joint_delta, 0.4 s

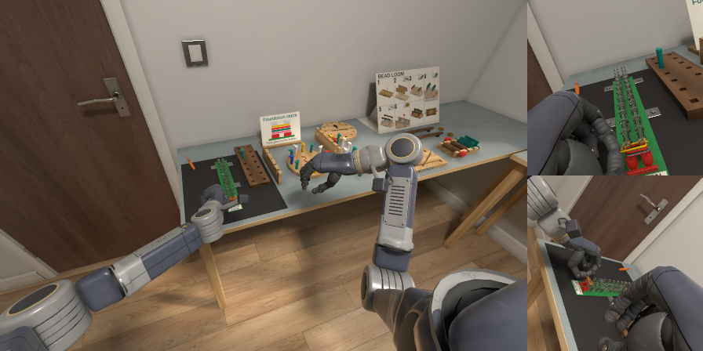R joints 42 41 -8 93 67 -106 -48, 493 -293 172, 22 27 -94, 60 72 35, 14, tips 15 32 124, 21 62 126, 3 62 125, -13 62 122, -27 64 110. L joints 8 59 -86 66 -2 -48 104, 655 -72 26, 40 -37 -84, -92 -17 -36, 0, tips 18 -40 106, 19 -51 107, 6 -45 63, -10 -43 56, -22 -42 51. Torso joints 467. Base. Camera 114 -28 597, 72 -24 -65, -32 -95 0

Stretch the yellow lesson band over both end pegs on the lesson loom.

Rt500501500i500500500m500500500r500500500l500500500 L495503503489503506498500t500494496i501505497r499501500l500500500 B500500500
